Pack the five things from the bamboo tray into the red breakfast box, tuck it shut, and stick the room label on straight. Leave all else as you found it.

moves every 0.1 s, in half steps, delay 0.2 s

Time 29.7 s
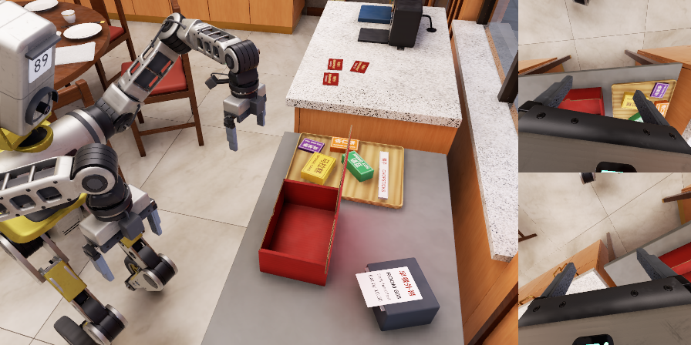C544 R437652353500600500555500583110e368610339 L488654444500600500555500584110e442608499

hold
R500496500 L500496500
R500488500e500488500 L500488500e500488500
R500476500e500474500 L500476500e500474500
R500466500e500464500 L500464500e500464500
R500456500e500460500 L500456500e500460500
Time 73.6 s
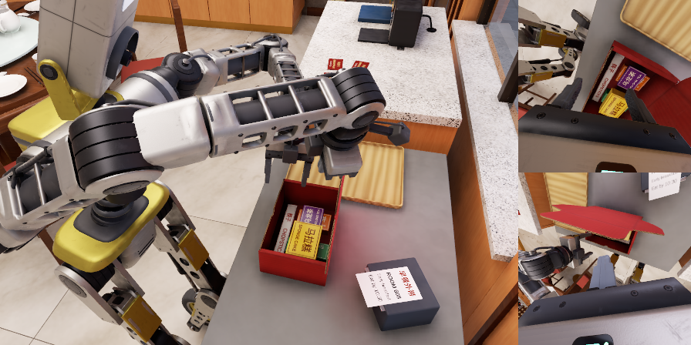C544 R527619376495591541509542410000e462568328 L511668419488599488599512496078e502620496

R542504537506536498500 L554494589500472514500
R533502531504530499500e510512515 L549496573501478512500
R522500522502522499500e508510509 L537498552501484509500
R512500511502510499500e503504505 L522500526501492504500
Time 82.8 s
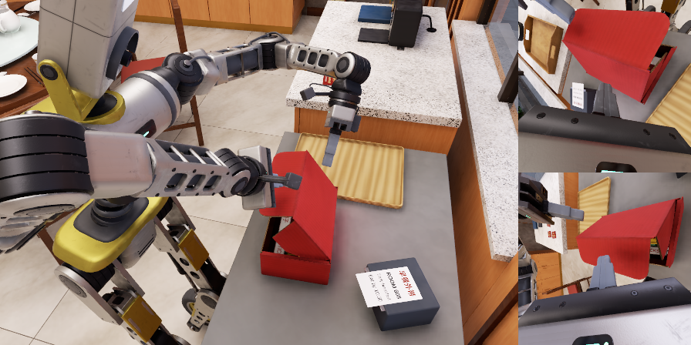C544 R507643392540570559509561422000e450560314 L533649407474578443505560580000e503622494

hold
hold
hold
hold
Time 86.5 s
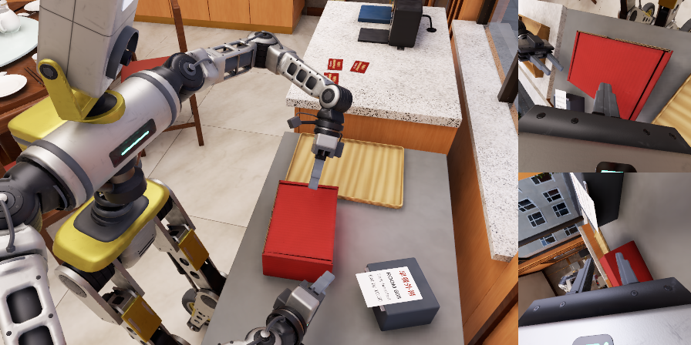C544 R532679351557531576469594485040e436642283 L529668411474577442505561579000e498623498

R512502499503504501500
hold
hold
hold
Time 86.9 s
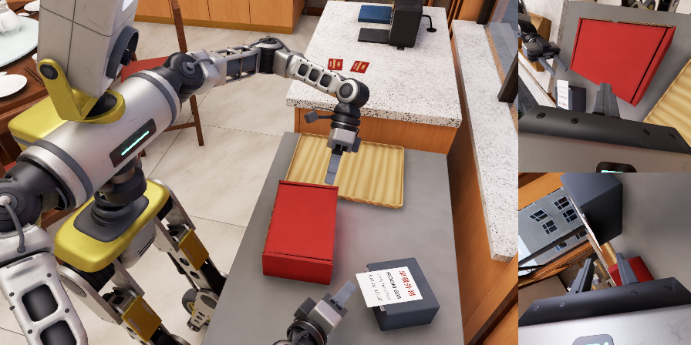C544 R540682350561526575466594495040e440647289 L537667412474577442505561579000e500625495

hold
R519500504
R541500507
R547500509
R543500507
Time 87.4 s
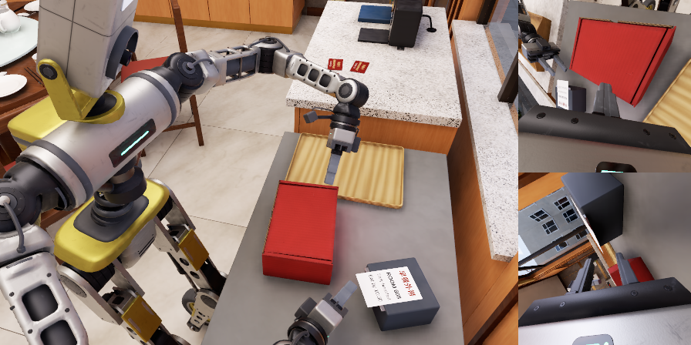C544 R540682350561526575466594495040e441647290 L537667412475578442505561579000e500625496

R531500506
R518500505
R508500502
hold
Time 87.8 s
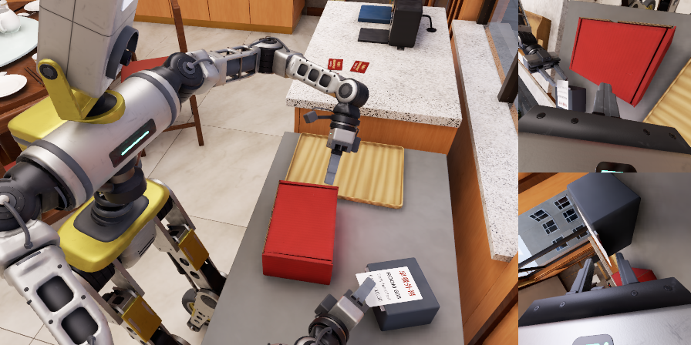C544 R550682352561526575466594495040e449647297 L537667412475578442505561579000e500625496

hold
R500500500500500500460
hold
hold
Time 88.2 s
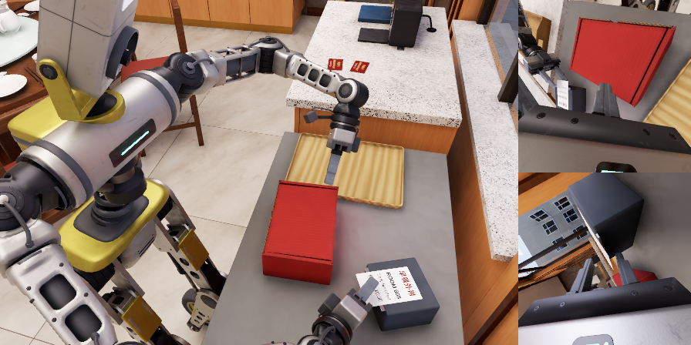C544 R551682352561526575466594495040e450647298 L537667412475578442505561579000e500625496

hold
R498502501
R503484501
R506460501
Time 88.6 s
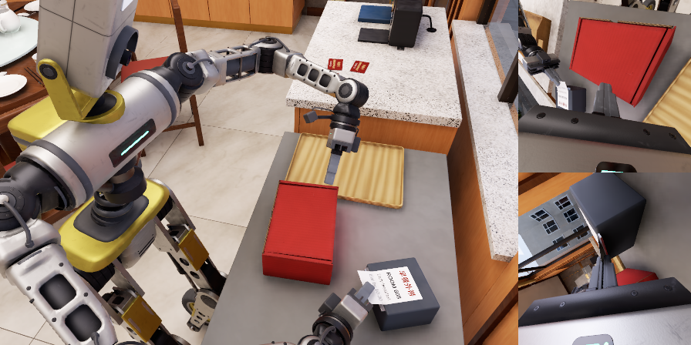C544 R552681352561525575467594495000e450647298 L537667412475578442505561579000e500625496

R511434502
R508422504
R489428527500506500500
R465446552500510500500
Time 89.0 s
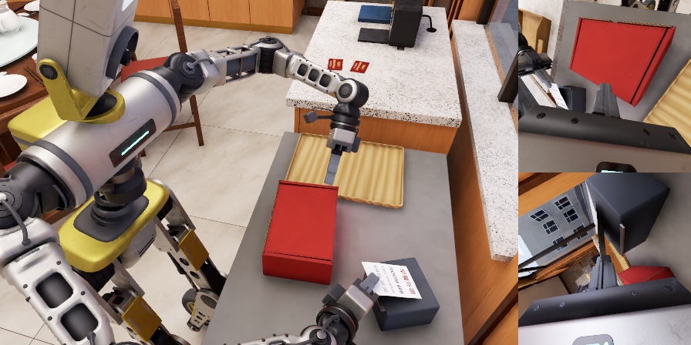C544 R553671352561526575466594495000e451642295 L537667412475578442505561579000e500625496

R447472572500514500500
R437492578500516500500
R433502583502516499500
R432502582502516499500
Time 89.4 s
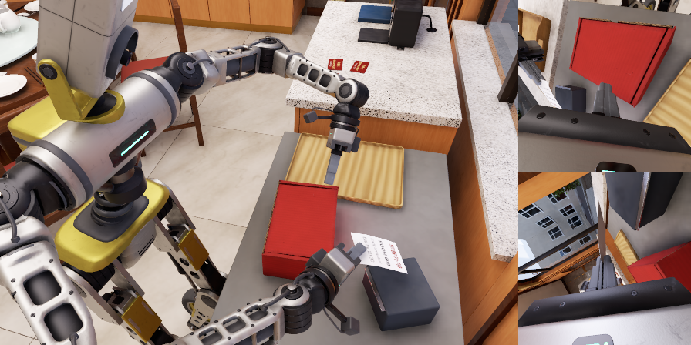C544 R545662364567526570466594497000e449632288 L537667412475578442505561579000e500625496

R432502582500516500500
R434502581500518500500
R435504579500518500500
R437504576498516501500
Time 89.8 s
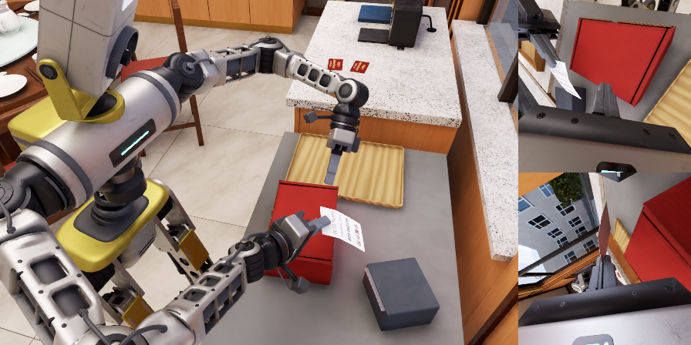C544 R530662382575526561466594502000e454621290 L537667412474578442505561579000e500625496

R447504562498514501500
R461502546500510500500
R481500525
hold
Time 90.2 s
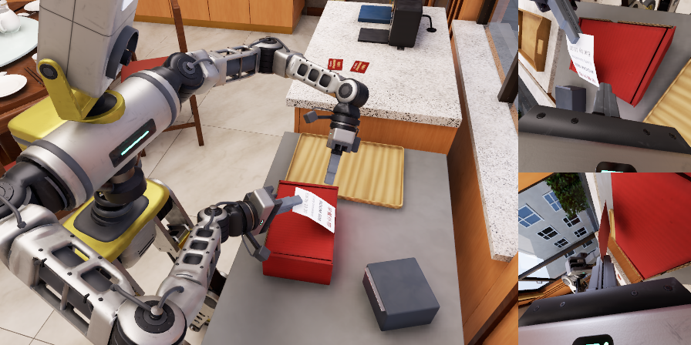C544 R517663397581527552466594505000e463623300 L537667412475578442505561579000e500625496

hold
hold
R496514498 L463502488500498500500
R492530498 L435502471
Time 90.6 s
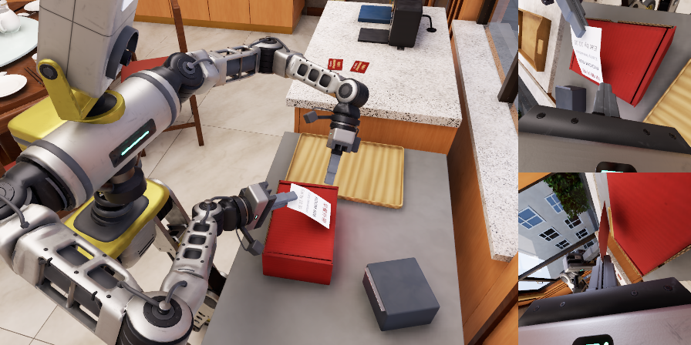C544 R516663399582526551466594506000e464625303 L537667412475578442505561579000e500625496

R484542501e494532506 L456510448500498500500
R482544502e496530508 L495524428
R485540503 L507540431
R488532501500502500500 L502550448
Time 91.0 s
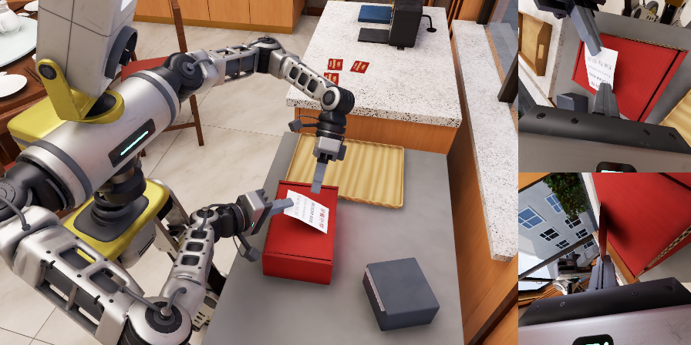C544 R513670399582526551466594506000e463629303 L528668404476578442504561579000e499625496

R491518501 L497550473e510520479
R497508502500500500516 L499544491
L502524499
L501512502
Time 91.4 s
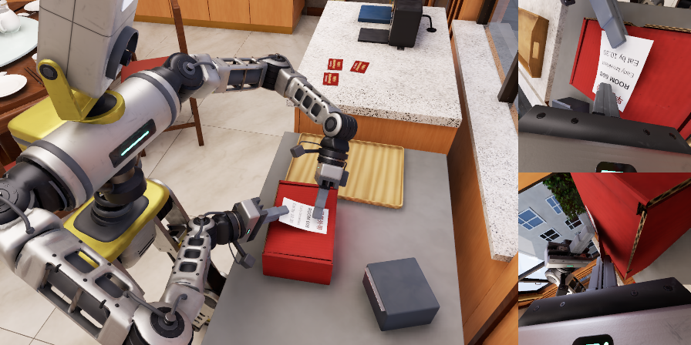C544 R511676399582526551466594507000e462634304 L528677395475578442504561579000e505633488

R502500499
R500500500
R489496502
R475492502
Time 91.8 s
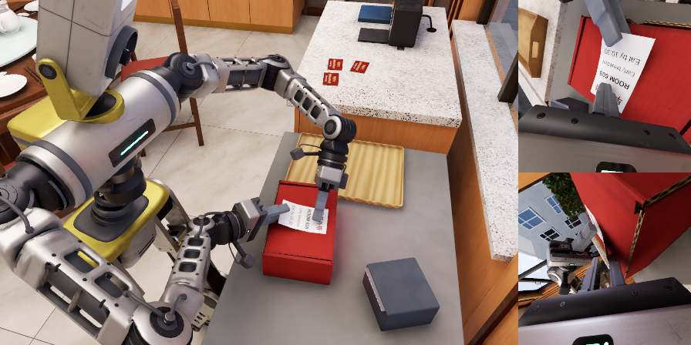C544 R511676399582526551466594506016e462635305 L529679394475577441504561579000e504634488

R458484495
R451474480501500502540 L501508502
R466464448502500506540e478460450 L498492501
R484460419501500512540e462432422 L492478503
